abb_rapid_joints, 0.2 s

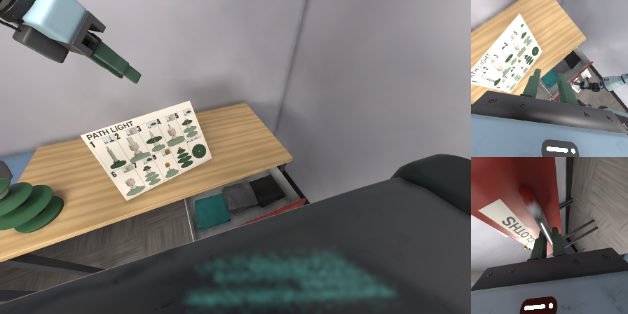R joints 27 47 -100 88 -102 -47 65, 253 -164 703, 71 64 -29, -35 -4 -94, 12. L joints 108 33 -58 104 -89 93 26, 453 83 1319, 39 -41 -83, -73 -68 -1, 35. Torso joints 511. Base. Head -17 49. Camera 94 -23 1434, 63 -19 -75, -29 -96 0
T_ROB_R: MoveAbsJ [27.1,46.8,-100.3,88.2,-102.0,-47.3,64.9], vmax, fine, tool0;
T_ROB_R: g_MoveTo 11.8;
T_ROB_L: MoveAbsJ [107.8,32.6,-57.8,104.0,-89.1,93.2,26.3], vmax, fine, tool0;
T_ROB_L: g_MoveTo 34.6;
Set_torso [511.3];
Set_base [0.0,0.0,0.0];
Set_head [-17.1,48.7];

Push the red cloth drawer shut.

T_ROB_R: MoveAbsJ [29.2,45.7,-99.4,86.4,-101.5,-45.3,66.0], vmax, fine, tool0;
T_ROB_R: g_MoveTo 0.0;
T_ROB_L: MoveAbsJ [107.7,32.5,-57.8,103.7,-89.1,93.1,26.0], vmax, fine, tool0;
Set_head [-17.0,48.5];
